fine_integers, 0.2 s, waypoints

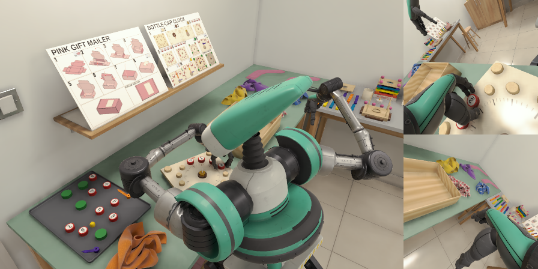R 223 -587 207, 1 2 -100, 65 -76 -1, 96, tips 15 -12 123, 21 106 124, 4 106 125, -13 107 122, -28 104 102. L 385 -177 48, 0 0 -100, 46 89 0, 36, tips 15 -21 124, 24 -73 125, 6 -72 125, -10 -42 59, -22 -40 53. Base. Camera -239 528 824, 61 -57 -55, -68 -73 1
22327,-58736,20665,-29342,-10839,-247,9600,1498,-1204,12306,2110,10565,12424,396,10633,12532,-1253,10669,12162,-2814,10437,10222,38491,-17708,4752,-7419,-30475,-20,3616,1508,-2115,12415,2432,-7254,12536,578,-7210,12469,-1040,-4175,5869,-2170,-3967,5303,0,0,0

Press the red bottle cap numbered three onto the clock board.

22339,-58743,20646,-29342,-10840,-246,9600,1492,-1200,12307,2113,10562,12425,393,10631,12533,-1256,10666,12164,-2816,10434,10224,38489,-17720,4711,-7420,-30477,-25,3915,1516,-1972,12417,2363,-7590,12525,575,-7227,12529,-1047,-4035,6355,-2081,-3913,5662,2,3,1
